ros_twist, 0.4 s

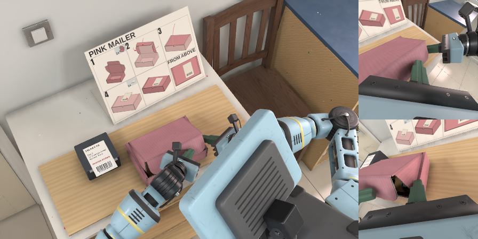R 558 -125 87, 75 33 -57, 25 -94 -22, 0. L 524 -34 135, 41 -74 -54, -87 -49 1, 0. Base. Camera 41 391 1355, 42 -33 -85, -58 -82 3

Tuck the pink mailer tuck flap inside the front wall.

right_twist: {linear: {x: 0.000, y: 0.000, z: 0.000}, angular: {x: 0.00, y: 0.00, z: 0.00}}
right_gripper: {position: 0.000}
left_twist: {linear: {x: 0.042, y: -0.004, z: -0.023}, angular: {x: 0.00, y: 0.00, z: 0.00}}
left_gripper: {position: 0.000}
cmd_vel: {linear: {x: 0.000, y: 0.000}, angular: {z: 0.000}}
